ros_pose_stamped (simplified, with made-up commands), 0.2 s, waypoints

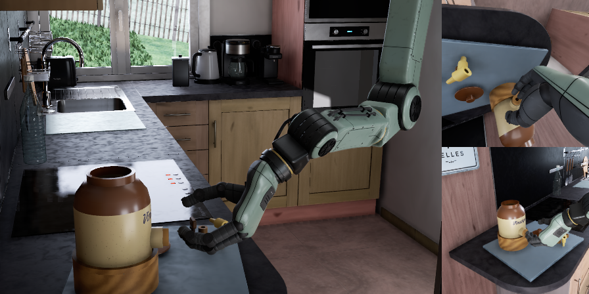R 539 373 120, 97 -12 -19, -7 65 -76, 45, tips 19 25 149, 28 88 150, 5 88 150, -16 89 146. Camera 440 1354 514, 5 -97 -26, -100 -5 0
pose: {position: {x: 0.5390, y: 0.3732, z: 0.1205}, orientation: {x: -0.287, y: 0.718, z: -0.307, w: 0.555}}
gripper: {position: 0.0446}
thumb: {thumb_x: 0.0190, thumb_y: 0.0245, thumb_z: 0.1485}
index: {index_x: 0.0277, index_y: 0.0883, index_z: 0.1504}
middle: {middle_x: 0.0055, middle_y: 0.0881, middle_z: 0.1503}
ring: {ring_x: -0.0161, ring_y: 0.0887, ring_z: 0.1456}

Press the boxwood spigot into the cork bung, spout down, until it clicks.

pose: {position: {x: 0.5380, y: 0.3718, z: 0.1212}, orientation: {x: -0.277, y: 0.725, z: -0.310, w: 0.549}}
gripper: {position: 0.0638}
thumb: {thumb_x: 0.0190, thumb_y: 0.0105, thumb_z: 0.1505}
index: {index_x: 0.0287, index_y: 0.1043, index_z: 0.1524}
middle: {middle_x: 0.0055, middle_y: 0.0981, middle_z: 0.1513}
ring: {ring_x: -0.0161, ring_y: 0.0758, ring_z: 0.1406}
